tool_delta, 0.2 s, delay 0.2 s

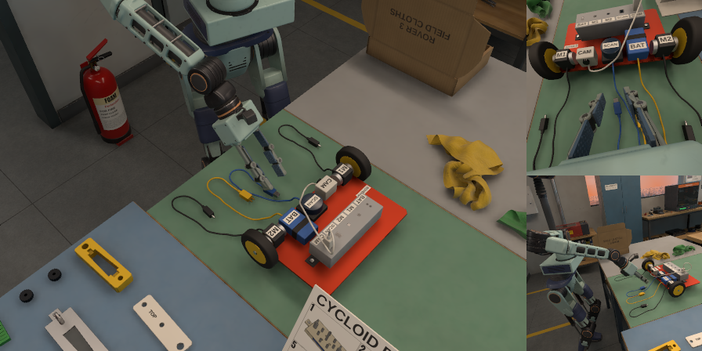R 0 956 800, 50 77 -40, -58 -4 -81, 43. Base. Camera 1029, -2 77 64, 100 2 0

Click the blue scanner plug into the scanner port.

R483499512501506507500 B500500500
